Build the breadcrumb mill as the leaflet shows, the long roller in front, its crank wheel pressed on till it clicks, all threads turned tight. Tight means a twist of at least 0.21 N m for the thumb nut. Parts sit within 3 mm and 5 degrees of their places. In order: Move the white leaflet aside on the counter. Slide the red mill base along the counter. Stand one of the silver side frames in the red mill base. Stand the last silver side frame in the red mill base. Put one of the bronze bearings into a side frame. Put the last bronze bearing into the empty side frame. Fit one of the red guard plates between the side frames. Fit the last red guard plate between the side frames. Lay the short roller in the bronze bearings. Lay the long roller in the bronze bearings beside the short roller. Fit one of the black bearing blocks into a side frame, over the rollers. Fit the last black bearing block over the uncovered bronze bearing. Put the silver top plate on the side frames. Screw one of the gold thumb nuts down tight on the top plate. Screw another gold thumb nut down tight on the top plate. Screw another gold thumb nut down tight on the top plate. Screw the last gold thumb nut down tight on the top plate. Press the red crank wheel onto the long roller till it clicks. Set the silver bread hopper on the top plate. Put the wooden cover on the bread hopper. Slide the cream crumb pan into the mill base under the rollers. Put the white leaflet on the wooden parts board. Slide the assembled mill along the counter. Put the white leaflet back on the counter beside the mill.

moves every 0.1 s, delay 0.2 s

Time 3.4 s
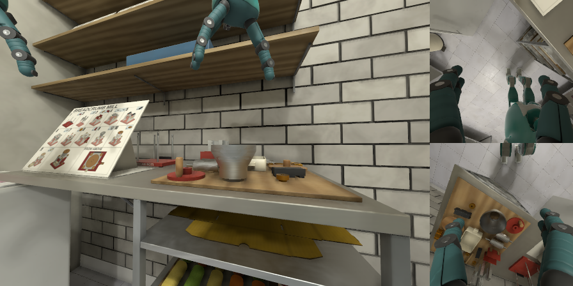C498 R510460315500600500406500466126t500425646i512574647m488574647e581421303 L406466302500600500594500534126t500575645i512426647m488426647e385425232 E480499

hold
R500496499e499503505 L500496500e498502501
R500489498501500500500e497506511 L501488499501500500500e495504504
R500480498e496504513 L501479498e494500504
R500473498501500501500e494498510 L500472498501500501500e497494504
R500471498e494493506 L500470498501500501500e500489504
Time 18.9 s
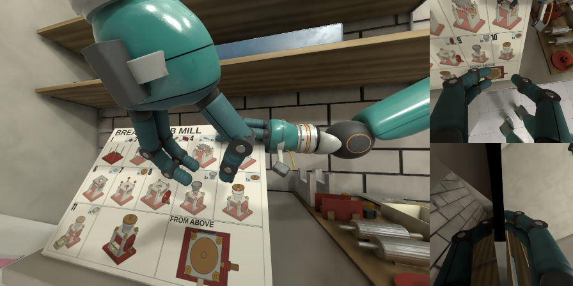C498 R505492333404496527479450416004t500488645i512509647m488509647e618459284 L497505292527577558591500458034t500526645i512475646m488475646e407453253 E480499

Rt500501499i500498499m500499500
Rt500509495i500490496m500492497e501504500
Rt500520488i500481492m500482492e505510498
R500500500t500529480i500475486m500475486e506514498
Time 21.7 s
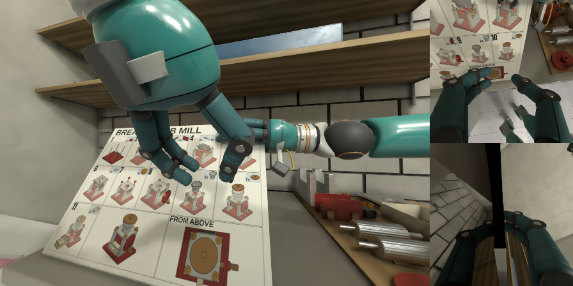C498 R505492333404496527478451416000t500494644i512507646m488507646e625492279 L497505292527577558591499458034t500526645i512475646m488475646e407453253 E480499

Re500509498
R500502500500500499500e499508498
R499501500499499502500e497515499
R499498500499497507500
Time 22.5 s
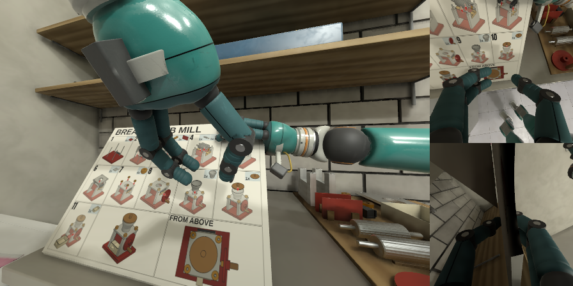C498 R505490333404482521492446416000t500494644i512506646m488508646e621509277 L497505292527577558591499458034t500526645i512475646m488475646e407453253 E480499

R509474496500498508500
R526475489500500505500
R540479485499502503500
R544479483500503502500
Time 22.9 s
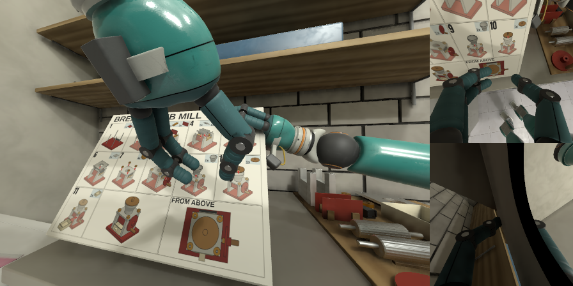C498 R510480331406471518501445417000t500494644i512506645m488509647e622512274 L497505292527577558591499458034t500526645i512475646m488475646e407453253 E480499

R544480483500503501500i500479488m500473484
R543480484500503501500
R543480483500503502500
R544480483500503502500
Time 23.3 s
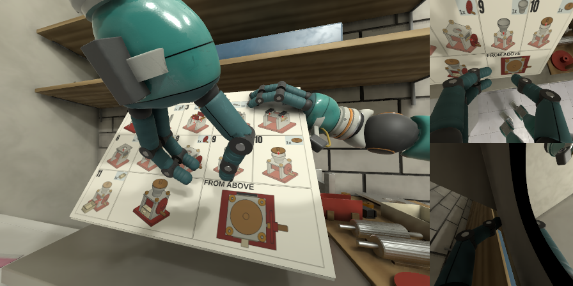C498 R526473325407472522497445417000t500494644i512506645m488509647e635504259 L497505292527577558591499458034t500526645i512475646m488475646e407453253 E480499

R545480483500504502500
R544479483500504502500e513496458
R544480483500504502500e510498460
R545481484500504502500e506500461
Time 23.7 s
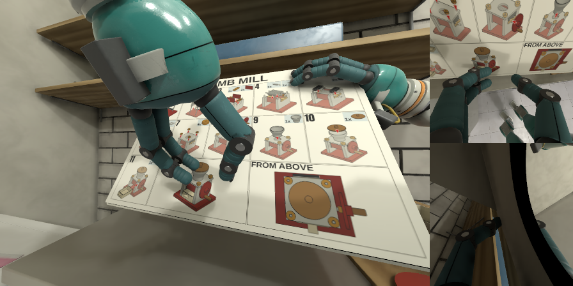C498 R545464317408472527493444417000t500494644i512506645m488509647e643499241 L497505292527577558591499458034t500526645i512475646m488475646e407453253 E480499

R546480485501504502500
R546482486500504502500
R546483488500504502500t500525484m500473483
R547484489500504502500
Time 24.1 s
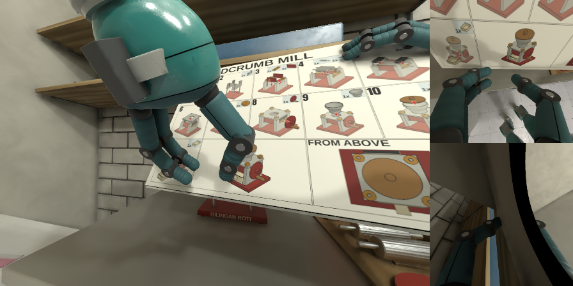C498 R564456310410471532488445417000t500494644i512506645m488509647e645497225 L497505292527577558591499458034t500526645i512475646m488475646e407453253 E480499

R549485491500504502500
R549487493500504502500
R550489497501504502500
R550492500501504501500
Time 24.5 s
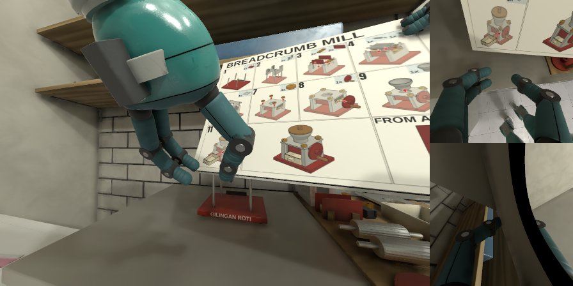C498 R584450306412472537484444419000t500494644i512506645m488509647e645496215 L497505292527577558591499458034t500526645i512475646m488475646e407453253 E480499

R550496505500504502500
R549500511500504502500
R546505517500504502500
R544509522500503501500
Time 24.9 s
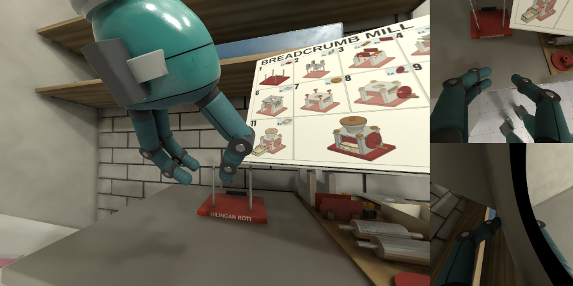C498 R605447306414471542479444419000t500494644i512506645m488509647e645494215 L497505292527577558591499458034t500526645i512475646m488475646e407453253 E480499

R541512524501503501500i500479489m500472482
R538512525501503502500
R533512523500503502500
R528510520
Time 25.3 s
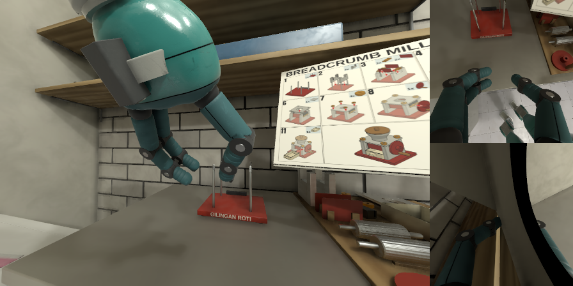C498 R624451315416471545476445420000t500494644i512506645m488509647e646492225 L497505292527577558591500458034t500526645i512475646m488475646e407453253 E480499

R522507516500502501500
R515505511
R509504507
hold
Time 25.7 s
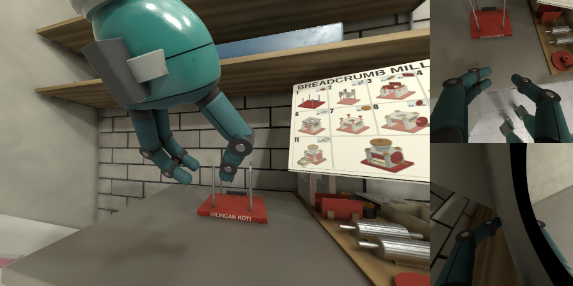C498 R635455323417471547474445421000t500494644i512505645m488509647e645490234 L497505292527577558591500458034t500526645i512475646m488475646e407453253 E480499

hold
hold
R500499500500501502500
Rt500525485i500480489m500471481
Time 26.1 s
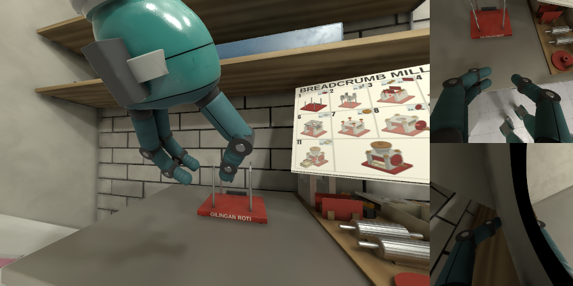C498 R637456325417471548474444421000t500494644i512506645m488509647e645490235 L497505292527577558591500458034t500526645i512475646m488475646e407453253 E480499

hold
R500499499501500501500
hold
hold
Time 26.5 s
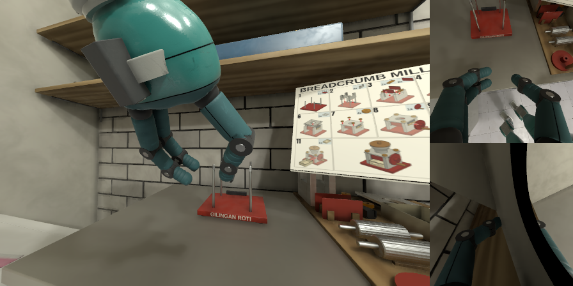C498 R637456324418471548473445421000t500494644i512506645m488509647e645490235 L497505292527577558591500458034t500526645i512475646m488475646e407453253 E480499

L499504509501500500500
L498508520502501500500
L497513530504501498500
L497517538507501496500
L496521545510501495500
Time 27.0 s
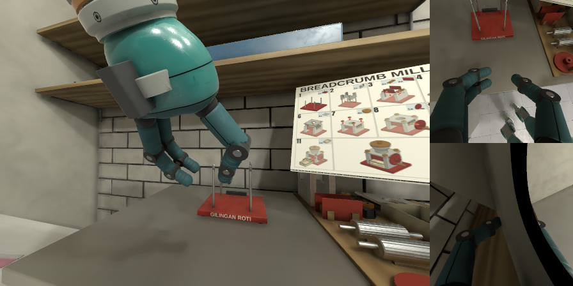C498 R637456324418471548473445421000t500494644i512506645m488509647e645490235 L497508298528576559590500457034t500526645i512475646m488475646e406457254 E480499

L495524550513502494500e495535503
L495525553515503493500
L496525553515503493500
L495525553514502493500
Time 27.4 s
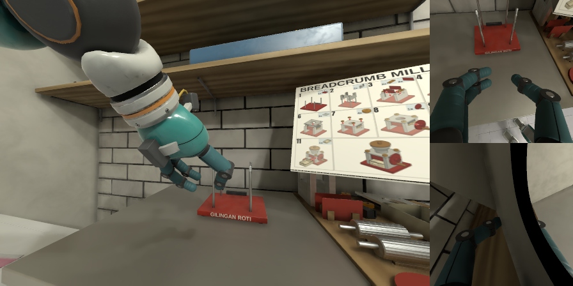C498 R637456324418471548473445421000t500494644i512506645m488509647e645490235 L496516318535563569589500455034t500526645i512475646m488475646e404472255 E480499

R500500500 L496524550514502493500
Rt500524486i500480490m500470480 L496521544512501494500
L497517536508501496500
L498511526506501497500e510526500
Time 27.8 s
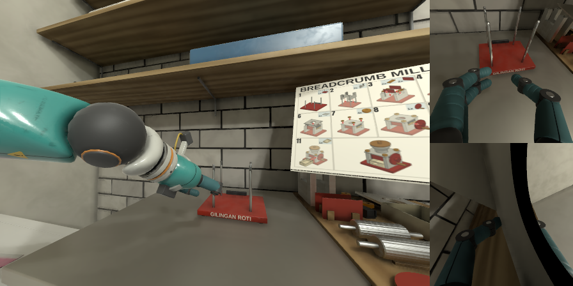C498 R637456325418471548473445421000t500494644i512506645m488509647e645490235 L494526341543545578588500452034t500526645i512475646m488475646e407491256 E480499

L499507518e508525498
L499505509502500499500e505516499
Le502506499
hold
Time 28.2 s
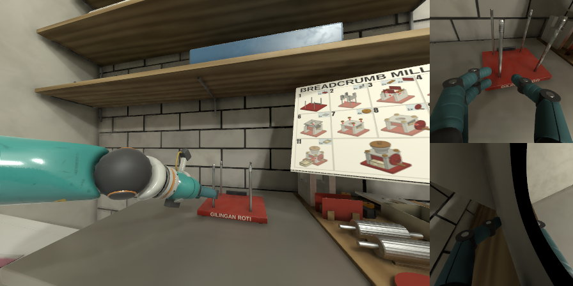C498 R637456324418471548473445421000t500493644i512505645m488509646e645490235 L494531351545538581587500451034t500526645i512475646m488475646e410499256 E480499

hold
hold
hold
hold
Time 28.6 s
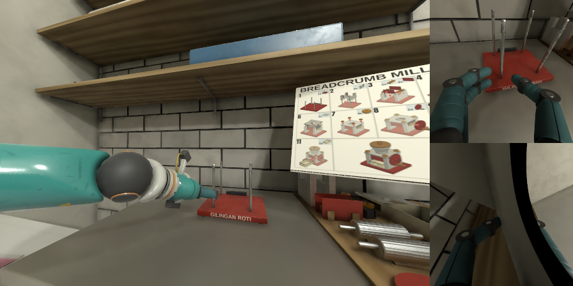C498 R637456324418471548473445421000t500493644i512505645m488509646e645490235 L494531351545537581587500451034t500526645i512475646m488475646e410500256 E480499

L504503507e508505503
L509506516e517510507
L513510522
Ri500481491m500470479 L514511524
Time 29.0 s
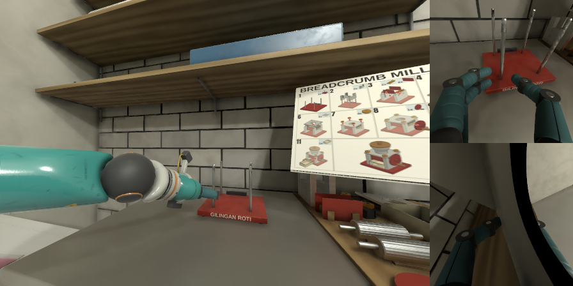C498 R637456325418471548473445421000t500493644i512505645m488509646e645490235 L496533356545537581587500451034t500526645i512475646m488475646e414502257 E480499

L514510525500500500500
L513511524
L511510521
L509507516
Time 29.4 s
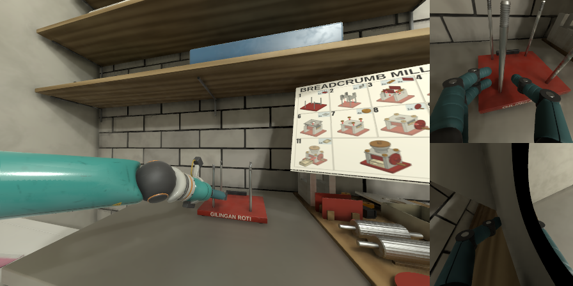C498 R637456324418471548473445421000t500493644i512505646m488509646e645490235 L502538366545538581587500451034t500526645i512475646m488475646e426502262 E480499

L505504508
hold
L499500500
hold
